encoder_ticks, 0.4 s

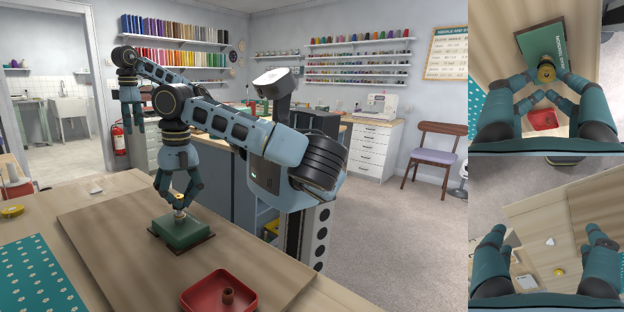R joints 139 12 -128 37 -43 115 109, 522 -204 209, 0 0 -100, 0 100 0, 112, tips 19 -66 131, 19 66 131, -19 66 131, -19 -66 131. L joints 127 38 -99 81 -63 108 -135, 482 203 110, 0 0 -100, -100 -2 0, 20, tips 19 19 131, 19 -18 131, -19 -9 128, -19 7 128. Torso joints 579. Base. Camera 618 721 384, -44 -84 -31, -89 46 1
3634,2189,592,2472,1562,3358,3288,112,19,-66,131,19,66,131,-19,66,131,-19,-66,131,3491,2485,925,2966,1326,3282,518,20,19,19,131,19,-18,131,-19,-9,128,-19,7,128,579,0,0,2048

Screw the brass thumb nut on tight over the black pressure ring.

3634,2188,592,2468,1562,3360,3287,112,19,-66,131,19,66,131,-19,66,131,-19,-66,131,3467,2470,951,2939,1306,3295,224,5,18,11,129,20,-3,126,-19,-7,128,-19,5,127,578,0,0,2048
